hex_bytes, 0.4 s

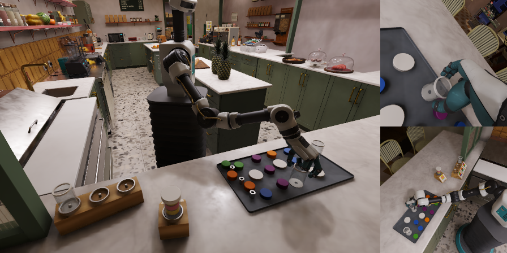R 407 499 557, 0 100 0, 69 0 -72, 62, tips 15 8 124, 24 85 126, 6 85 125, -10 40 66, -21 39 59. Base. Camera 580, -1 48 88, 100 2 0

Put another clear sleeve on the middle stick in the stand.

8008008008008008008288018208008007CC8007FF7C1801800800800800800800800800800
